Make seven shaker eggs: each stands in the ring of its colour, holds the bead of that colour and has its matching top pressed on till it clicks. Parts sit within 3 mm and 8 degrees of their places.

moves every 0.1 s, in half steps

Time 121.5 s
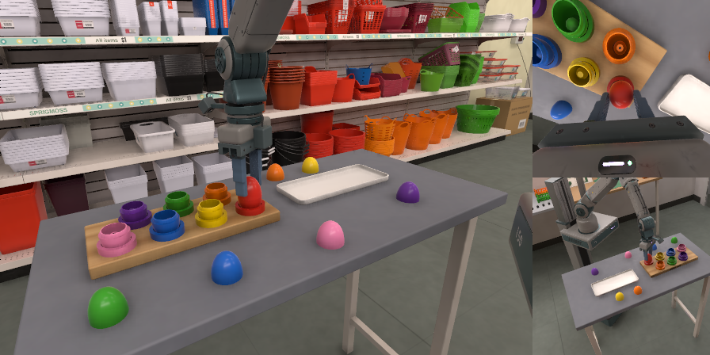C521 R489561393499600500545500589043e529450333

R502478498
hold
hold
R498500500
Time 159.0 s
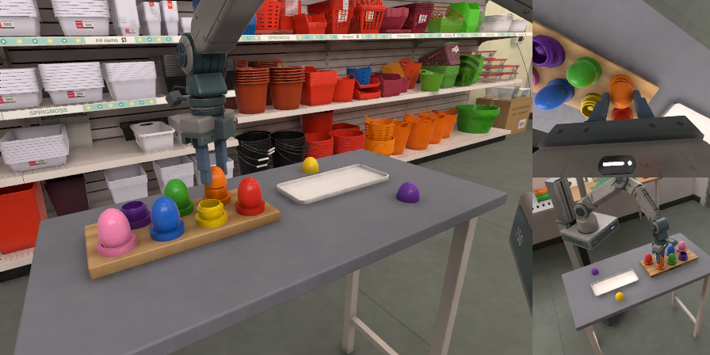C521 R471559403499600500545500589042e521462340

R502516500
R500512500
R500512500
R500518500
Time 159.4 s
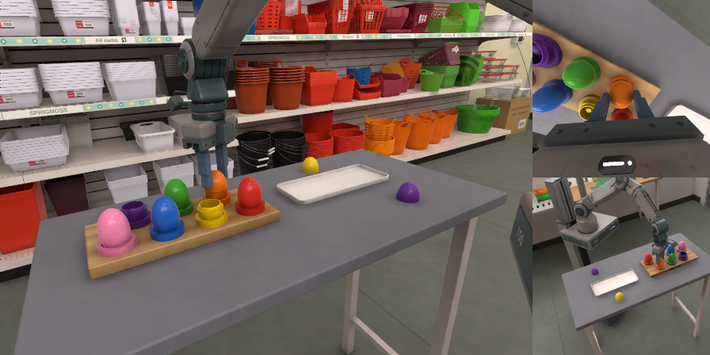C521 R472561403499600501545500589042e521463341

R500524500
R500530498
R500530500
hold
hold
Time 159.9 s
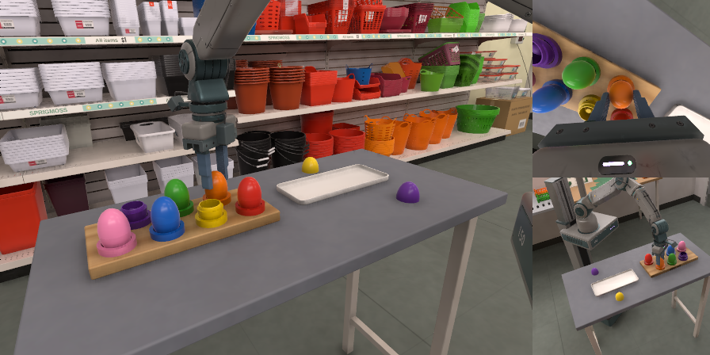C521 R472561403499600501545500589042e521464341

hold
R500506500
R500486498
R500478500
R502478500
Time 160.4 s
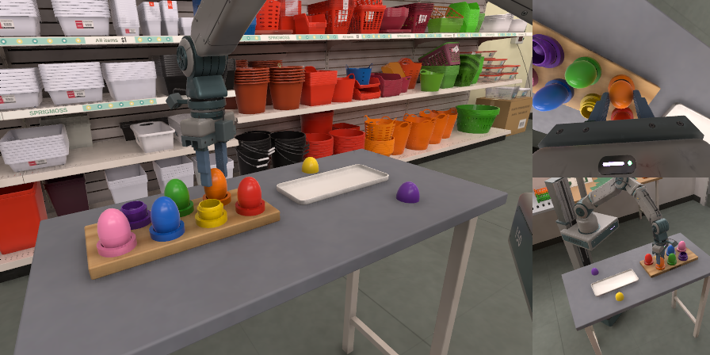C521 R471559403499600500545500589042e522462341

hold
hold
hold
hold
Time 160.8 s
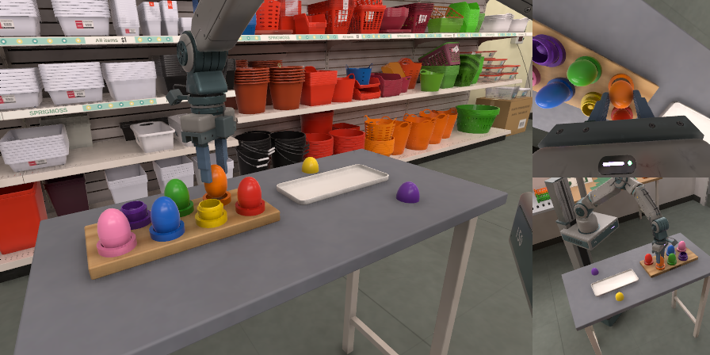C521 R472558403499600500545500589042e522462340

R500508500
R500518500e492512497
R500518502
R500512500
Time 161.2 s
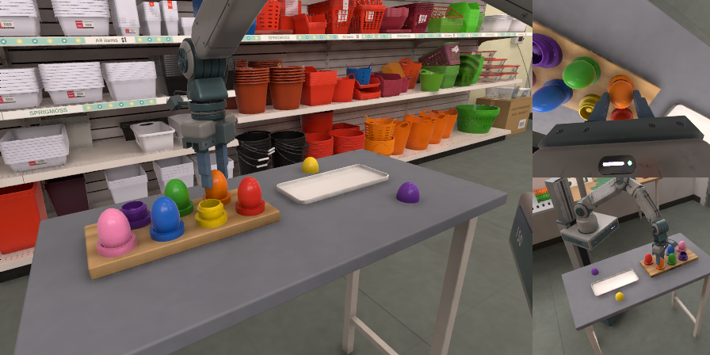C521 R472561403499600500545500589042e521464340

hold
R500500500
hold
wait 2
R500500500500500500517
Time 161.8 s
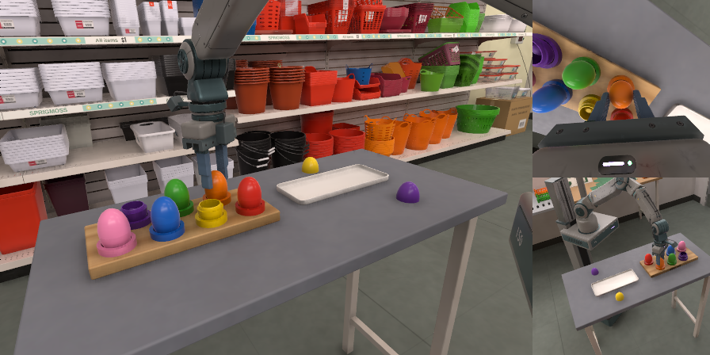C521 R472561403499600500545500589042e521464340

hold
hold
hold
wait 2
R500486500
